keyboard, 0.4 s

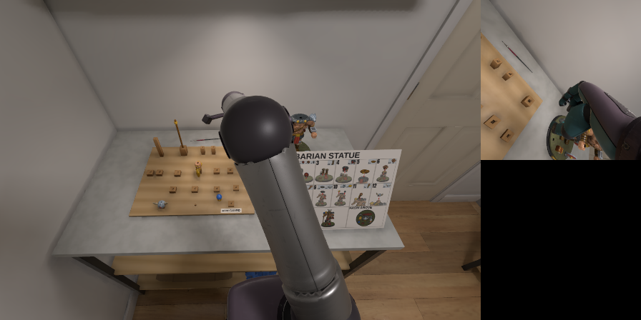R 9 562 655, 27 96 5, -14 -1 99, 26, tips 15 18 124, 15 75 125, 6 43 74, -10 40 66, -22 40 59. Base. Camera 759, 0 75 66, 100 0 0

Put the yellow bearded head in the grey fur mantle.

> a85 f31 s29 q10
